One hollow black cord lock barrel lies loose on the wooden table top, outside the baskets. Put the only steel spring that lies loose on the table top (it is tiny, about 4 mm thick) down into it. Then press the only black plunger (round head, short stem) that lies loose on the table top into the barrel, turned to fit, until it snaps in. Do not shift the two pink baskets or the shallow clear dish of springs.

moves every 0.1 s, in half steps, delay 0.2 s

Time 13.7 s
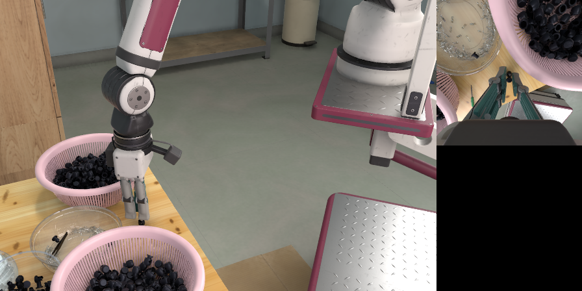C531 R461643423500600500512501599011e497505448

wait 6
R499504499
R496508499
R496510499
R499508499500502500494
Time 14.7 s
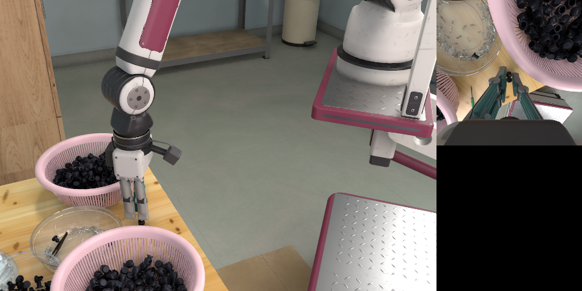C531 R460643423500600500512500599011e497506447

R499508499500502500494
R499508499500500500495
R500510500
R500510500
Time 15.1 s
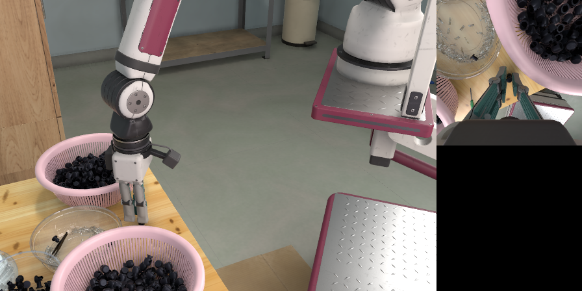C531 R460645423500600500513501599010e496507447

R500512500
R500514500
hold
hold
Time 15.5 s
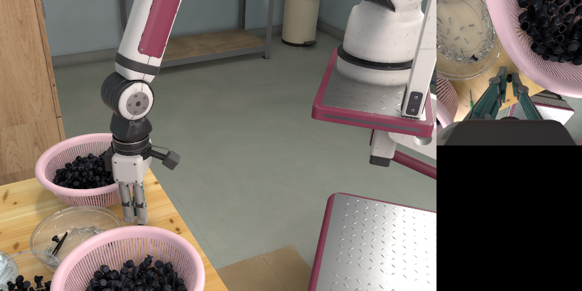C531 R460646423500600499513501599011e496508447

hold
R503514500
R503514500
R500510500
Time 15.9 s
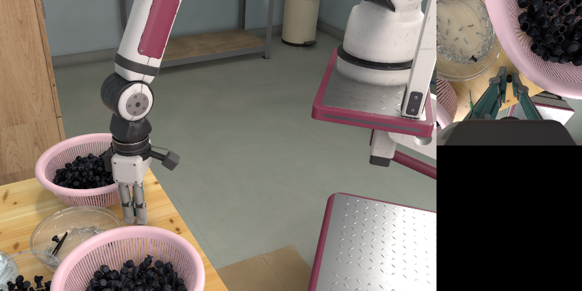C531 R460646423500600499513501599010e496508447

R500512500
hold
hold
hold
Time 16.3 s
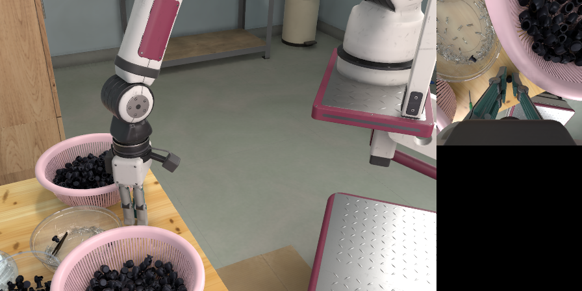C531 R460647423500600500512501599010e496508447

R501506501
R501500501
hold
hold
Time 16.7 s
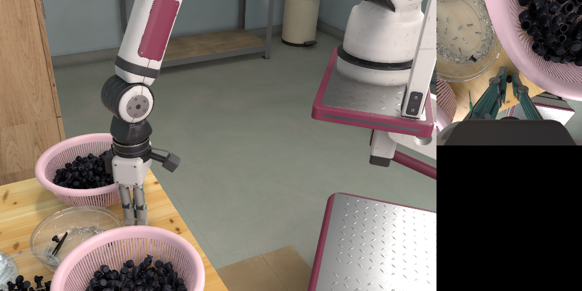C531 R460647423499600499513501599010e496508447

R499500499
R499500499501500499510
R499500499501500499507
R499500499500500500500
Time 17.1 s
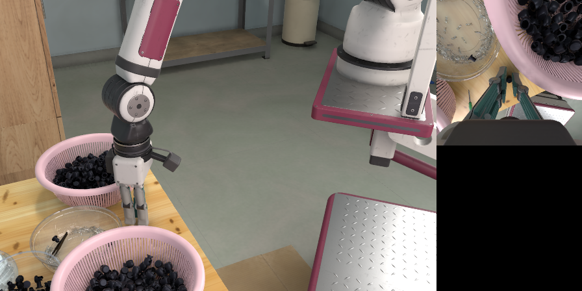C531 R460647423500600500513500599011e496508447

hold
R499496499
R500480500
R500462500
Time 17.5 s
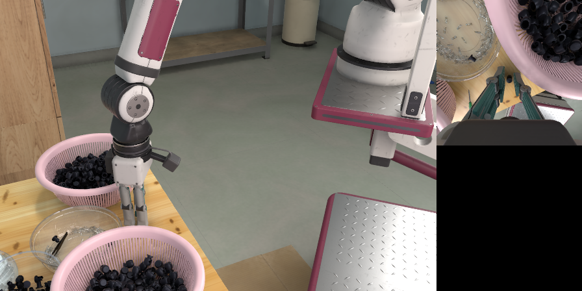C531 R460646423500600500513500599018e496508447

R503440497
R504426496
R506428494
R504442496
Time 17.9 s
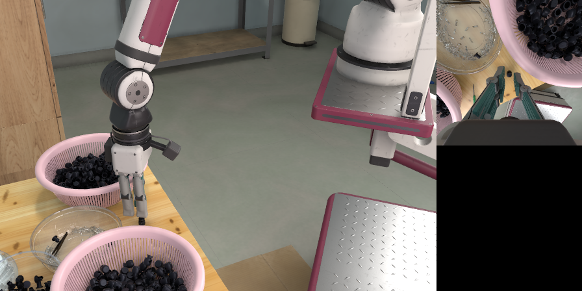C531 R461636422500600500512500599018e500498449

R501460496
R500476497
R499488499
hold
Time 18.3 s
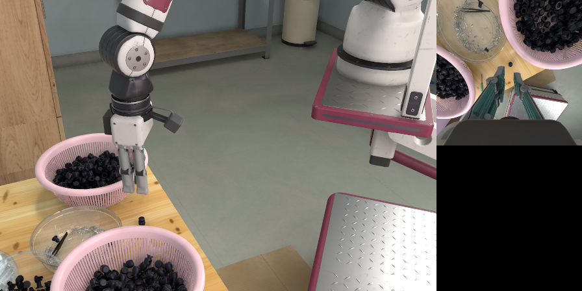C531 R462625422500600500513500599018e504491450

hold
hold
hold
hold
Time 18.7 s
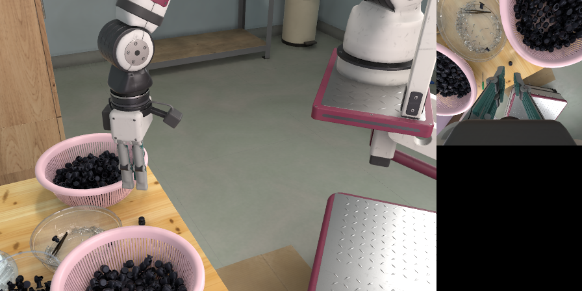C531 R461624422500600500513500599018e504491450

hold
hold
hold
hold
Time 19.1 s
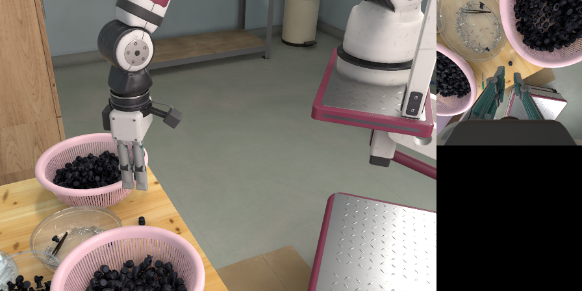C531 R461624422500600500513500599018e504491450

hold
hold
hold
hold
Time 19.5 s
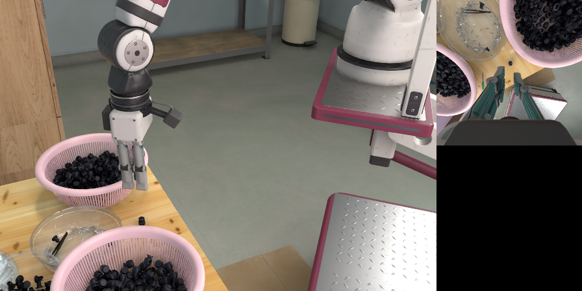C531 R461624422500600500513500599018e504491450

done
